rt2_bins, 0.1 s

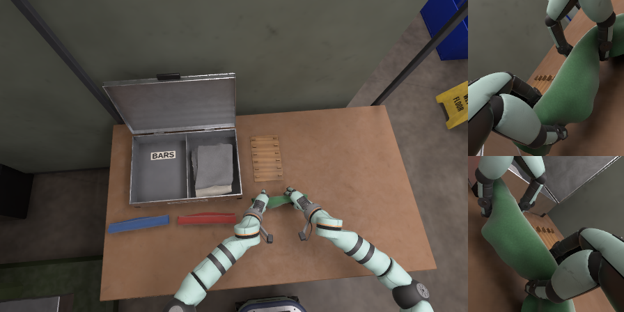R 670 -48 892, 29 15 -95, 85 42 33, 14, tips 15 25 105, 18 54 106, 4 49 105. L 671 51 891, 28 -15 -95, -84 43 -32, 14, tips 14 -23 105, 18 -50 107, 4 -49 105. Base. Camera 489 180 1891, 34 -4 -94, -9 -100 0

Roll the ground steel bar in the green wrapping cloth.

0 125 128 126 130 125 129 255 128 128 128 128 128 128 128 128 128 125 128 126 128 126 126 255 128 128 128 128 128 128 128 128 128 128 128 128
